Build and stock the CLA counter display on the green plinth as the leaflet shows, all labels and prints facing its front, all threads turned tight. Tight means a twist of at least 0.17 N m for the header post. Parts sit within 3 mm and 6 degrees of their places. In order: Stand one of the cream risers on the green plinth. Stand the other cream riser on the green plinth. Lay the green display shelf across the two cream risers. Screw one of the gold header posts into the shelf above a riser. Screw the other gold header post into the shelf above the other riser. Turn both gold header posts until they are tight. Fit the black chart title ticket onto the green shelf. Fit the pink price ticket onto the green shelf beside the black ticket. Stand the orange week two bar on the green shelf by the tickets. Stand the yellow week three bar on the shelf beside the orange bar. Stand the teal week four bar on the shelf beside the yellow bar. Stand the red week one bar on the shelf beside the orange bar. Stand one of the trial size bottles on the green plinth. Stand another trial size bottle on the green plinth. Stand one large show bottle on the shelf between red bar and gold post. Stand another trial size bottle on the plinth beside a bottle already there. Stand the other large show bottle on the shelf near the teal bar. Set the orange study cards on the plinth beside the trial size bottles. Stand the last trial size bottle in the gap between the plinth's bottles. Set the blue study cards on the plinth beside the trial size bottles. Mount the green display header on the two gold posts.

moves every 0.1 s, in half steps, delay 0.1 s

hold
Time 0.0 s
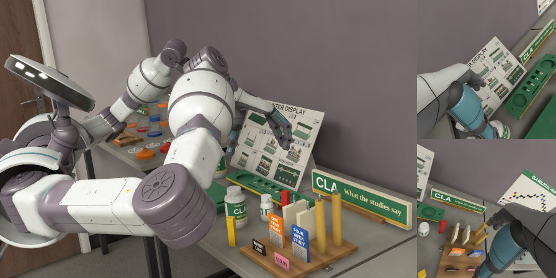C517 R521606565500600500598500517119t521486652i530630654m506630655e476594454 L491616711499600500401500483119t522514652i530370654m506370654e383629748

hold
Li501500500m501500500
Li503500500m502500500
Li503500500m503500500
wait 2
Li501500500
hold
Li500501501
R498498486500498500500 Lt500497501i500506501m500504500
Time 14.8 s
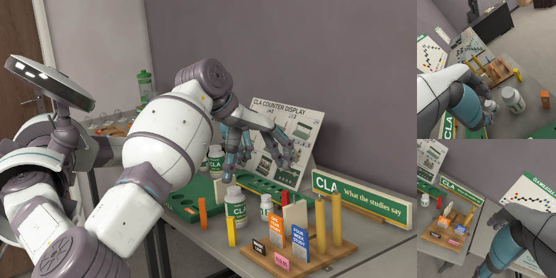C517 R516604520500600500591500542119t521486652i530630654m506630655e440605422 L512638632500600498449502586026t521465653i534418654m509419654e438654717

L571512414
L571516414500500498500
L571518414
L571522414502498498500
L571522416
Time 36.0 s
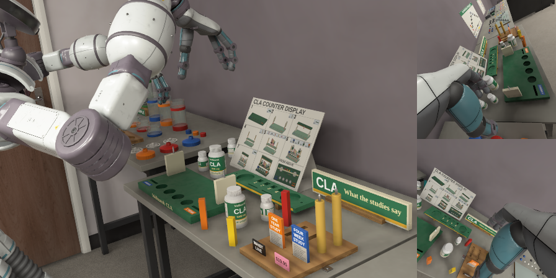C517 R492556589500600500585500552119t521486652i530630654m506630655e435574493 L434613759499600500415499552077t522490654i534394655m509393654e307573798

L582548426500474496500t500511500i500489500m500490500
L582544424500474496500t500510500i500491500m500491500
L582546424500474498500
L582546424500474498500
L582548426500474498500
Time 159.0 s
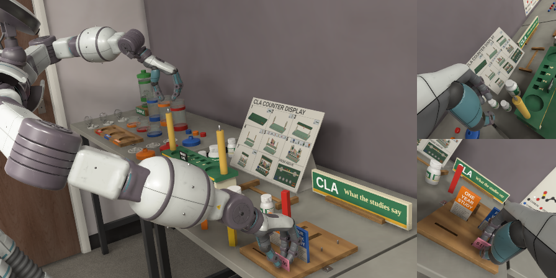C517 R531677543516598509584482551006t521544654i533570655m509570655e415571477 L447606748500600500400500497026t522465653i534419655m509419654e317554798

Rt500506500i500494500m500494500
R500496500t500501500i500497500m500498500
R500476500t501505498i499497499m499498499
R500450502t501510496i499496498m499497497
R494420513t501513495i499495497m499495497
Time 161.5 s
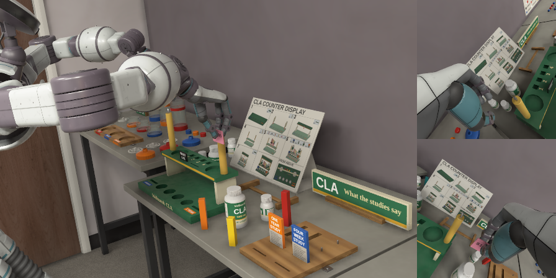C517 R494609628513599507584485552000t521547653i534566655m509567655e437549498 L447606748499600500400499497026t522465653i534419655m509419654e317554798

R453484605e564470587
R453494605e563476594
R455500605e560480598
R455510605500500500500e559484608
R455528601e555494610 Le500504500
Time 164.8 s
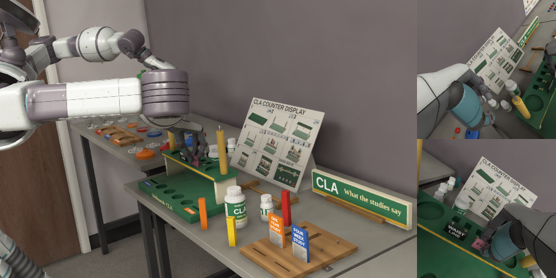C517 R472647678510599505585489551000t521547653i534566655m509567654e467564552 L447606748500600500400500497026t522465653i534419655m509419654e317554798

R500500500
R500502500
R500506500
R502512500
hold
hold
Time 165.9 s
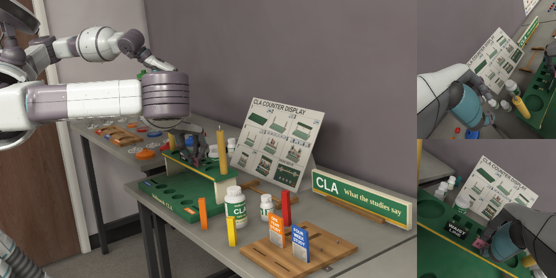C517 R472649678510599506585489552000t521546654i534567655m509567655e467565552 L447606748500600500400500497026t522465653i534419655m509419654e317554798

hold
R498500500t500500499i500502500m500502500
R500498500t500499500
R500496500t500495500i500506500m500505500e500492504
R500494500t500494500i500507500m500506500e500490504
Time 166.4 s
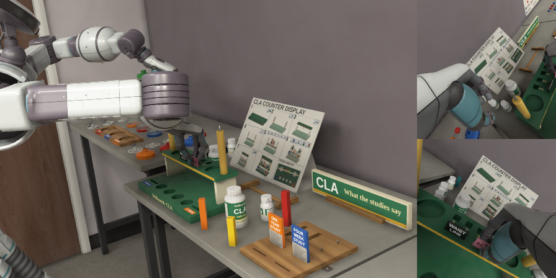C517 R472649678510599505585489552004t521544653i534569655m509569655e467565552 L447606748500600500400500497026t522465653i534419655m509419654e317554798

R500484500t500497500e500484502
R500474500
R502458500
R500448500
R500452500
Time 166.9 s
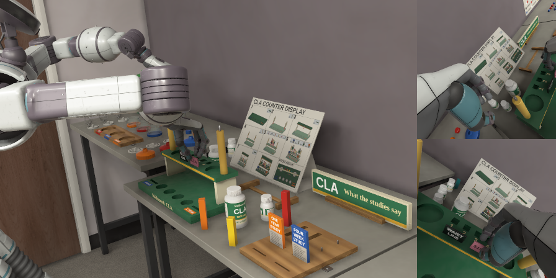C517 R472642678510599506585489552014t521540653i534576655m509575655e467560551 L447606748500600500400500497026t522465653i534419655m509419654e317554798

R500464500e496472500
R500482500
hold
hold
hold
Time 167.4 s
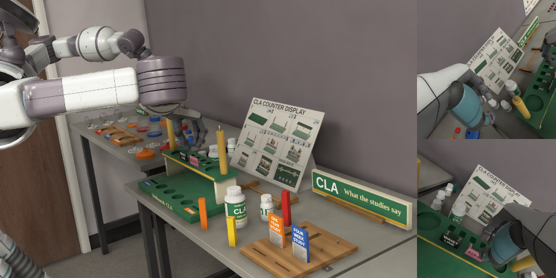C517 R472636678510599506585489551014t521540653i534576655m509575655e466556551 L447606748500600500400499497026t522465653i534419655m509419654e317554798

hold
hold
Rt500499500i500502500m500500499
Rt500488502i499516503m499492493
Rt500469503i497533503m498479471
Rt500456500i489545498m498480452
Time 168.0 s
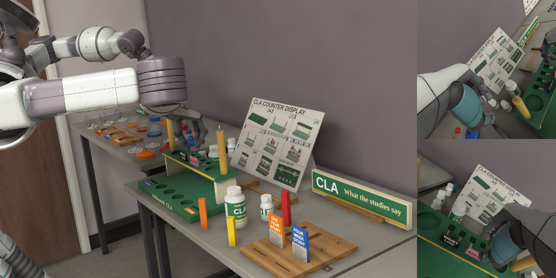C517 R472636678510599506585489551031t521527656i533593658m508563643e466556551 L447606748500600500400500497026t522465653i534419655m509419654e317553798

Rt501464497i490536495m500492456
Rt501475495i493520495m501499474
Rt500488497i497507498m501499490
Ri498502499m501500494
Rm500501495
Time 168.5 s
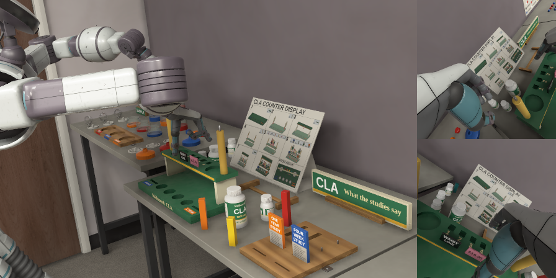C517 R472636678510599506585489551084t521487652i522629653m508553596e466556551 L447606748500600500400500497026t522465653i534419655m509419654e317553798

Rt500508501i499497501
Rt500511501i500494502
Rt500511501i500491502
Rt500509500i500490501
Rt500510500i500490500
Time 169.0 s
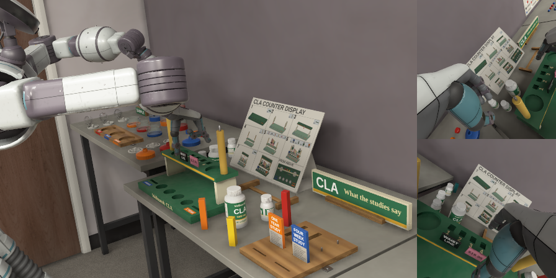C517 R472636678510599506585489552066t522500653i522619655m508554593e466556551 L447606748500600500400500497026t522465653i534419655m509419654e317553798

R500498500t500510500i500490500
R500496500t500511500i500490500
R500496500t500511500i500490500
R500496500t500510500i500490500
R500496500t500510500i500490500
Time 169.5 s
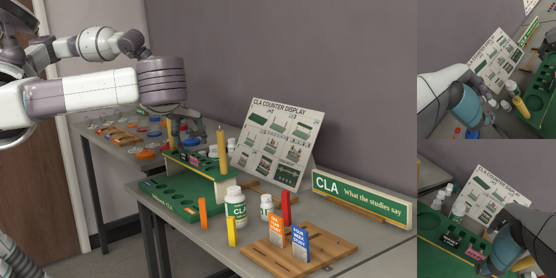C517 R472635678510599506585489552040t522518653i522601655m508554593e466556551 L447606748500600500400500497026t522465653i534419655m509419654e317553798

Rt500509500i500490500
R500500500t500509500i501489500
Rt500509500i501489500
Rt500500499i500496499
Rt500505499i500493499m501500498
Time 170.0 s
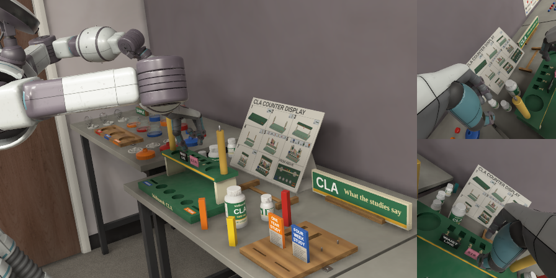C517 R472635678510599506585489551023t522528653i523588655m508554593e466556551 L447606748500600500400500497026t522465653i534419655m509419654e317553798

Rt500501500i500497500m500501500
Rt500502500m500500501
Ri500499500
R500488498t500505499i501494499m500500499
R500468496500502500500t500501500i499500500m500501500
R501442488500504502500t500502500i500497500
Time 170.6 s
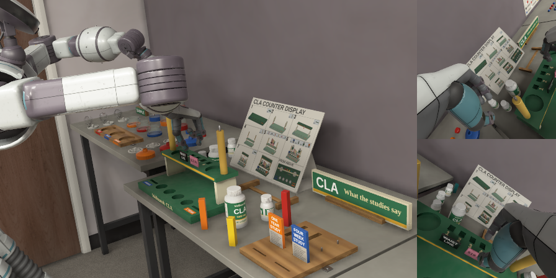C517 R472634678510599506585489551015t522532652i523582654m508554592e466555550 L447606748500600500400500497026t522465653i534419655m509419654e317554798

R503422474498508502500t500499501i500503501m500500501e487446474
R505410456498514502500i500502500e481436459
R506408438498518502500e474440450
R507422424498522504500e472454436
R511434411497526506500e468468432
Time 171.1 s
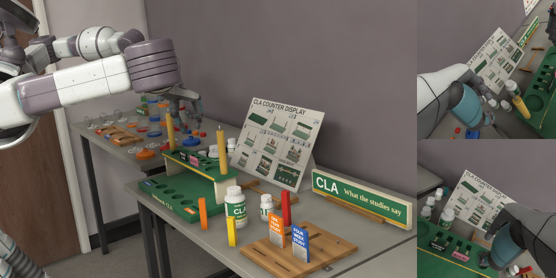C517 R473613668509600504590490542018t522531653i523584655m508554593e460541539 L447606748500600500400500497026t522465653i534419655m509419654e317553798

R512454401495530505500e469478428
R513468395495532505500e465486425
R511494393497532506500e465500427
R513518393497532506500e465514427
R513544399497530506500e470524436
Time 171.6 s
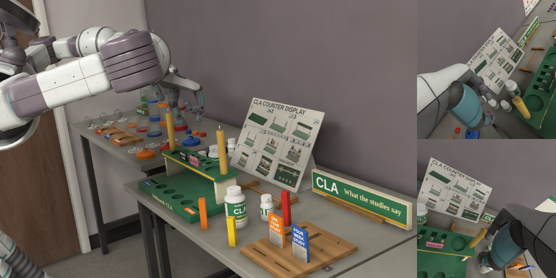C517 R475605642505600502598495517018t522531653i523585655m508554593e451540519 L447606748500600500400500497026t522465653i534419655m509419654e317554798

R511564411497528506500
R509582425498524504500
R509594441498518504500
R506602452498514502500e494548481
R504606464498512502500e499544488
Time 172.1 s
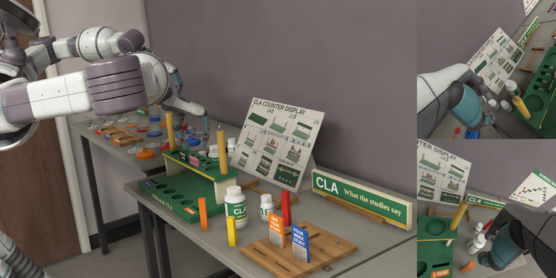C517 R478624622501600500600499496018t522531653i523585655m508554593e446552508 L447606748500600500400500497026t522465653i534419655m509419654e317554798

R501608474498508500500e504546499
R502608484500504500500e506550501
R501600490500502500500e509548509
R502578496e509538509
R498552498e505524505
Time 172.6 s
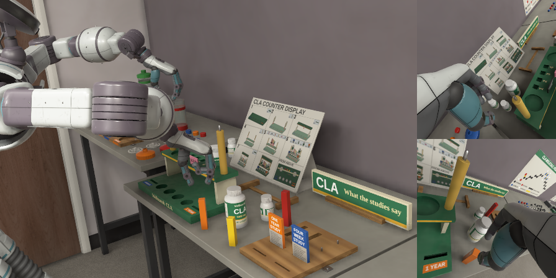C517 R479650617500600499600500491018t522531653i523585655m508554593e448563509 L447606748500600500400500497026t522465653i534419655m509419654e317554798

R498524500
hold
hold
hold
R500520498
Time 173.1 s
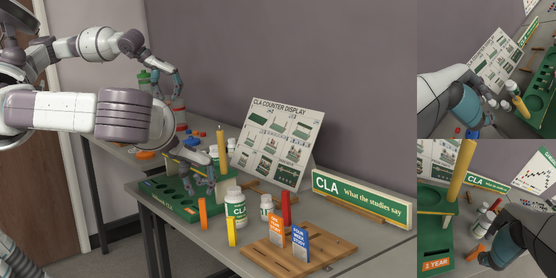C517 R478655617501600499600499491018t522531653i523585655m508554593e448565509 L447606748500600500400500497026t522465653i534419655m509419654e317554798

R500538498
R500546500500498500500
R502534502
R500520500
R500506500
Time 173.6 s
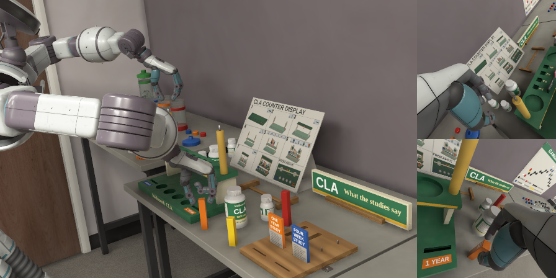C517 R478663617501600499600499492018t522531653i523585655m508554593e449570510 L447606748500600500400500497026t522465653i534419655m509419654e317554798

hold
hold
Rt500502500i500499500
Rt500506500i500496500
Ri500496500
Rt499505500i500496500
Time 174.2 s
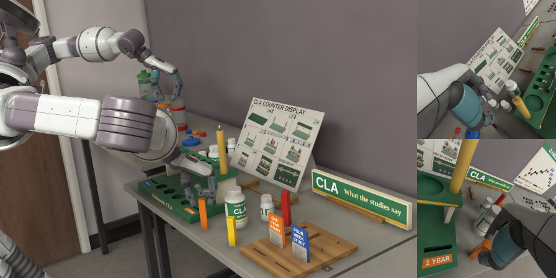C517 R478664617501600499600499492013t522535653i523582655m508554593e449570510 L447606748500600500400500497026t522465653i534419655m509419654e317554798

Rt499504500i500495500
Rt500504500
Rt500505500i500495500
Rt500501500i500499500
Rt501508497i502491497m500500498
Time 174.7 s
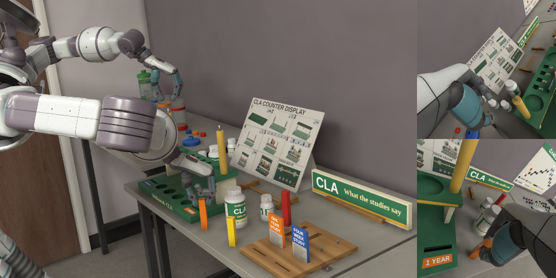C517 R478663617501600499600499492005t521540654i523578655m508554593e449570510 L447606748500600500400500497026t522465653i534419655m509419654e317554798

Rt502517494i503483494m500499496
R500498500t503523492i504478492e500494498
R500476500m500500496e499480496
R500448502500498500500m500500496e495468491
R499418508500494500500m500500496e491458489
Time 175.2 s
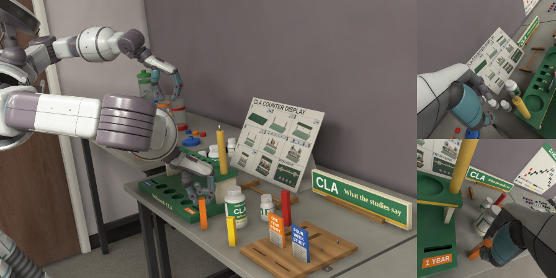C517 R479661617501600499600499492003t521542653i525576654m508554588e449566510 L447606748500600500400500497026t522465653i534419655m509419654e317554798

R498400516500486500500m500500496e488452486
R498392530500476500500e489446491
R497396544500466502500m500500496e492446497
R497404560498454502500e498448502
R497410572500444500500m500501497e499454508
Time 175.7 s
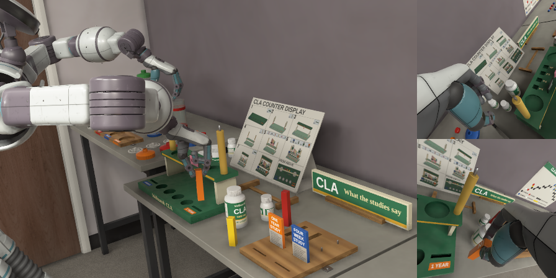C517 R478633626501600499599499517003t521542653i525576654m509554581e447553508 L447606748500600500400500497026t522465653i534419655m509419654e317554798

R495424586500434500500e506462515
R496434594502426500500e511464528
R495452602502420502500m500501499
R495458608502416500500
R495474606502416502500
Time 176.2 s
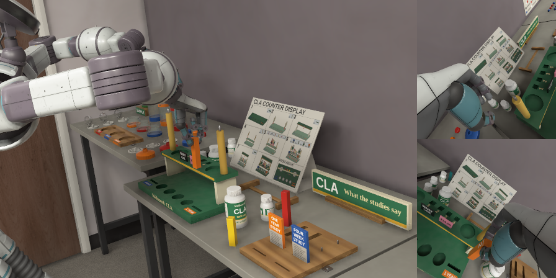C517 R476618647501600498573500568003t521542653i525576654m509556579e451545517 L447606748500600500400500497026t522465653i534419655m509419654e317554798

R495482604502418502500e536490569
R498492600504422502500e539502577
R496500598504424500500e542520586
R496512598502424500500
R495514602502422500500t504522492
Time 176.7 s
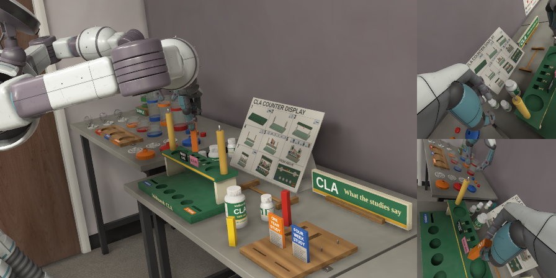C517 R475615673502600499512501599004t521542653i525576654m509556579e461546538 L447606748499600500400499497026t522465653i534419655m509419654e317554798

R496530600502422502500
R496544594502426502500e535580621
R496554580502438502500e524570614
R496556552500460500500
R497548524500480500500t505521493
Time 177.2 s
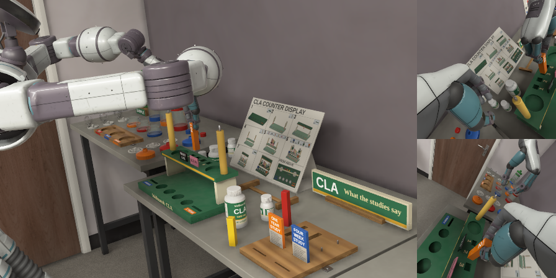C517 R474626697501600500450500587003t521542652i525576654m509556579e469564566 L447606748499600500400499497026t522465653i534419655m509419654e317554798

R499526506
R500510498502500498500
hold
hold
R502504500504506500500
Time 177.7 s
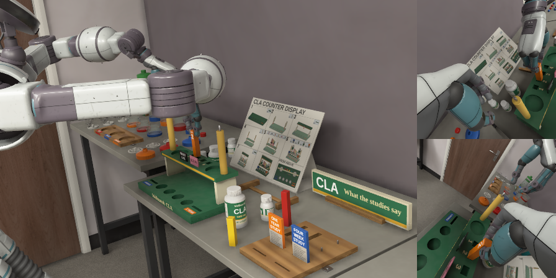C517 R474629697501600501448500585004t522542653i525576654m509556579e469567567 L447606748500600500400500497026t522465653i534419655m509419654e317554798

R504506499506512503500
R502508496506510503500
R500508498
R498512500
R500512502
